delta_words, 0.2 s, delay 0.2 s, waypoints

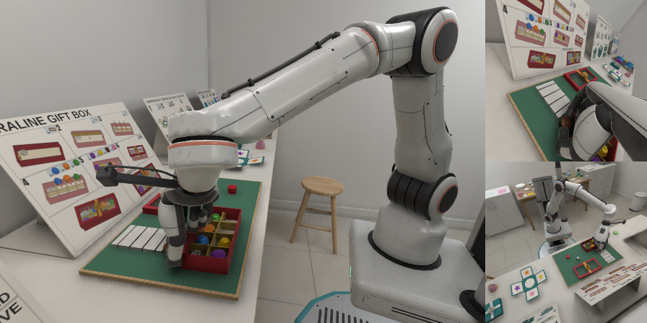R -131 340 400, -11 99 -7, -28 4 96, 12, tips 25 42 155, 25 87 157, 9 62 97, -14 58 87, -30 57 78. Base. Camera 358, 1 33 94, 100 -3 0

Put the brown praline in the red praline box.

R right 6 up 27 away 4 tipaway 0 close 4t500502500i501497499m500500499r500501498l500500499 B501500500
